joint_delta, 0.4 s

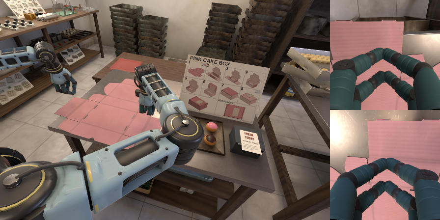R joints 80 45 -81 86 -105 82 41, 578 -235 943, 20 1 -98, -98 1 -20, 0, tips 19 -2 130, 19 7 131, -19 5 130, -19 -5 130. L joints 79 39 -80 83 -107 84 43, 584 195 943, 19 -1 -98, 98 -1 19, 0, tips 19 2 129, 19 -7 131, -19 -5 130, -19 4 130. Torso joints 704. Base. Camera 44 -416 1447, 74 15 -66, 26 -96 8

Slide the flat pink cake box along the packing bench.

R468374494225470385370500t500526482i500461468m500463469r500537469 L477347488200465380367500t500475482i500540467m500537468r500463468 B500500500
